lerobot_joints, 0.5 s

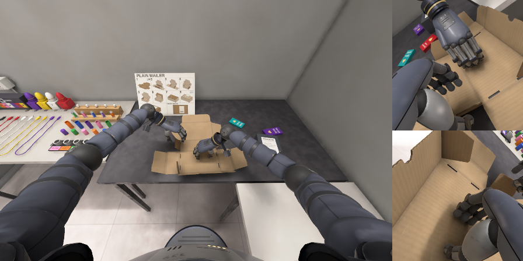R joints 44 24 -60 75 80 -63 -59, 514 -45 17, 1 0 -100, -4 100 0, 46, tips 13 18 124, 22 78 125, 4 79 125, -12 79 122, -28 82 109. L joints 58 25 -62 56 103 -75 -73, 576 110 89, -11 -10 -99, 4 99 -10, 50, tips 15 -14 124, 21 -79 125, 4 -79 125, -12 -79 121, -28 -82 109. Torso joints 812. Base. Head 0 48. Camera 125 0 672, 67 0 -74, 0 -100 0
{"right_j1.pos": 44.4, "right_j2.pos": 23.8, "right_j3.pos": -60.4, "right_j4.pos": 74.8, "right_j5.pos": 80.0, "right_j6.pos": -63.4, "right_j7.pos": -59.3, "right_grip.pos": 48, "right_thumb_x.pos": 13.2, "right_thumb_y.pos": 17.8, "right_thumb_z.pos": 124.2, "right_index_x.pos": 21.6, "right_index_y.pos": 78.4, "right_index_z.pos": 125.1, "right_middle_x.pos": 3.8, "right_middle_y.pos": 79.1, "right_middle_z.pos": 125.0, "right_ring_x.pos": -12.2, "right_ring_y.pos": 79.2, "right_ring_z.pos": 121.9, "right_little_x.pos": -28.0, "right_little_y.pos": 82.0, "right_little_z.pos": 108.9, "left_j1.pos": 58.3, "left_j2.pos": 25.1, "left_j3.pos": -62.4, "left_j4.pos": 56.2, "left_j5.pos": 102.6, "left_j6.pos": -74.9, "left_j7.pos": -73.1, "left_grip.pos": 52, "left_thumb_x.pos": 15.4, "left_thumb_y.pos": -14.4, "left_thumb_z.pos": 124.2, "left_index_x.pos": 21.4, "left_index_y.pos": -78.9, "left_index_z.pos": 125.5, "left_middle_x.pos": 4.1, "left_middle_y.pos": -78.9, "left_middle_z.pos": 124.9, "left_ring_x.pos": -12.4, "left_ring_y.pos": -79.5, "left_ring_z.pos": 121.2, "left_little_x.pos": -27.9, "left_little_y.pos": -81.9, "left_little_z.pos": 109.0, "t1.pos": 812.3, "forward.pos": 0.0, "left.pos": 0.0, "turn_left.pos": 0.0, "pan.pos": -0.1, "tilt.pos": 48.0}

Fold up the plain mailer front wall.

{"right_j1.pos": 43.5, "right_j2.pos": 23.5, "right_j3.pos": -60.3, "right_j4.pos": 72.4, "right_j5.pos": 80.7, "right_j6.pos": -62.8, "right_j7.pos": -61.6, "right_grip.pos": 60, "right_thumb_x.pos": 19.6, "right_thumb_y.pos": 8.6, "right_thumb_z.pos": 125.1, "right_index_x.pos": 20.7, "right_index_y.pos": 81.3, "right_index_z.pos": 126.0, "right_middle_x.pos": 4.1, "right_middle_y.pos": 80.9, "right_middle_z.pos": 126.2, "right_ring_x.pos": -12.1, "right_ring_y.pos": 79.4, "right_ring_z.pos": 122.0, "right_little_x.pos": -27.9, "right_little_y.pos": 82.0, "right_little_z.pos": 108.8, "left_j1.pos": 57.3, "left_j2.pos": 21.2, "left_j3.pos": -62.1, "left_j4.pos": 47.4, "left_j5.pos": 102.3, "left_j6.pos": -75.6, "left_j7.pos": -80.6, "left_grip.pos": 52, "left_thumb_x.pos": 15.3, "left_thumb_y.pos": -14.4, "left_thumb_z.pos": 124.3, "left_index_x.pos": 21.3, "left_index_y.pos": -78.2, "left_index_z.pos": 125.4, "left_middle_x.pos": 4.1, "left_middle_y.pos": -78.1, "left_middle_z.pos": 124.8, "left_ring_x.pos": -13.2, "left_ring_y.pos": -79.6, "left_ring_z.pos": 121.4, "left_little_x.pos": -27.9, "left_little_y.pos": -81.9, "left_little_z.pos": 108.9, "t1.pos": 811.4, "forward.pos": 0.1, "left.pos": 0.0, "turn_left.pos": 0.0, "pan.pos": -0.1, "tilt.pos": 48.0}
